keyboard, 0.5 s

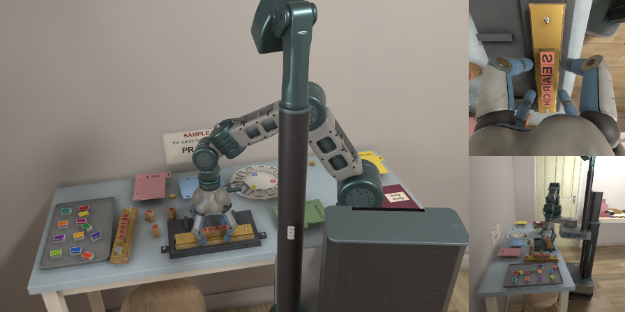R -95 873 1029, 0 100 -1, -58 -1 -82, 76, tips 0 -48 158, 48 0 158, 0 48 158, -48 0 158. Base. Camera 920, -2 52 86, 100 4 0

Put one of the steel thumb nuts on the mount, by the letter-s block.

> d15 r42 w13 x1
